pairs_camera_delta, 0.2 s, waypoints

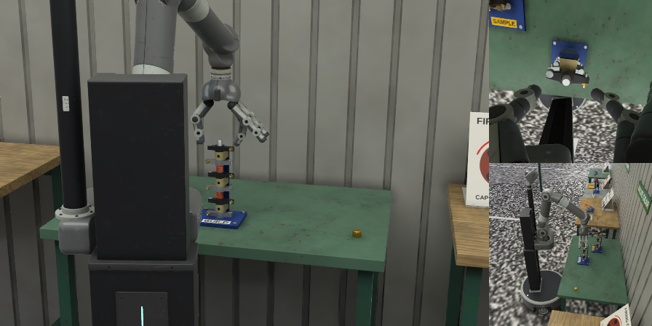R -68 -73 2080, 0 96 28, 99 5 -15, 84, tips 0 -62 176, 30 124 158, 0 46 179, -30 124 157. Base. Camera 757, 1 -96 -27

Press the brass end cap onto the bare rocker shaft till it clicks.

position x=+28 y=-3 z=-22 rotation rx=-0.9 ry=-12.0 rz=-3.2 grip=-21 thumb thumb_x=+0 thumb_y=+11 thumb_z=+0 index index_x=+0 index_y=+1 index_z=-1 middle middle_x=+0 middle_y=-12 middle_z=+0 ring ring_x=+0 ring_y=+1 ring_z=-1 | base forward=+0 left=+0 turn_left=+0.0
